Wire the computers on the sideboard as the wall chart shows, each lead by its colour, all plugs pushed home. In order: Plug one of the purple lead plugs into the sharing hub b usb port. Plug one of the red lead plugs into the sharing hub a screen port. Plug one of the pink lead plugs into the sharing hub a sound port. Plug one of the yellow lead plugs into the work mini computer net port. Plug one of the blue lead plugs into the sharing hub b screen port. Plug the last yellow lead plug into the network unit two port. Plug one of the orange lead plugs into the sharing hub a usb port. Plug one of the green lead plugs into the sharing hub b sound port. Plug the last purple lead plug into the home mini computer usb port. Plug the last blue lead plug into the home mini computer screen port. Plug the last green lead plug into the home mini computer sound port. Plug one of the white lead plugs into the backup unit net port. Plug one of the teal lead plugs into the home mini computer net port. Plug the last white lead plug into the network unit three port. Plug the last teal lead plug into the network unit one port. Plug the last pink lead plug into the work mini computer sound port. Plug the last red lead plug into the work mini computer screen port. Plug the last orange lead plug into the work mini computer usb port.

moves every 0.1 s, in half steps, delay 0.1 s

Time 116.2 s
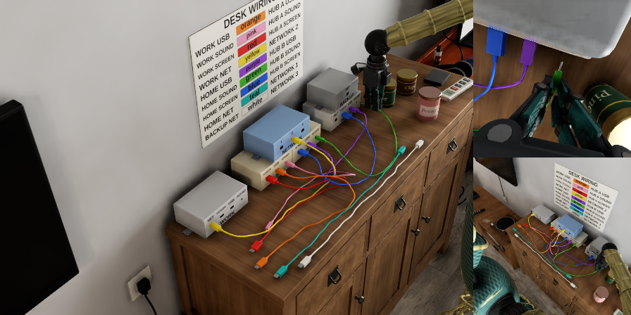C538 R601785689500600498564502577010e713686683

R489498505
R492498508
R488500509
R486500509
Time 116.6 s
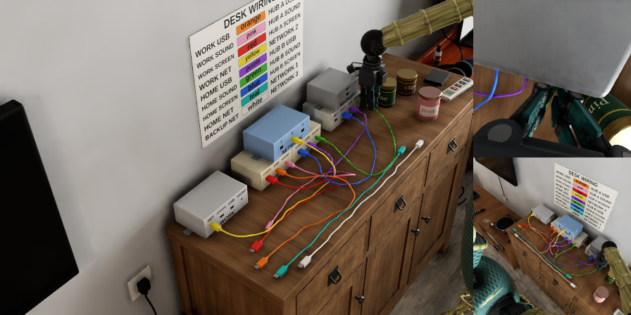C538 R598785690500600499565501576010e710685683

R486500509
R484500512
R482502512
Re493506504
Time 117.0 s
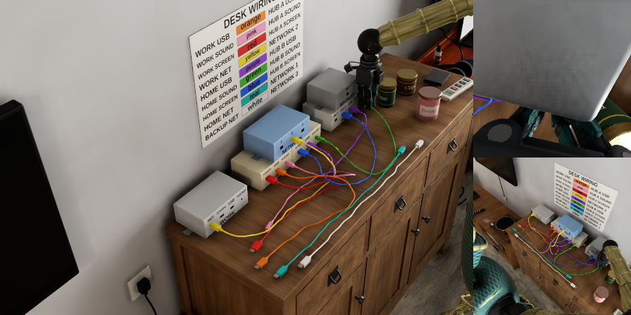C538 R596785692501600498565501576010e707685683

R489500507
hold
hold
R496500501
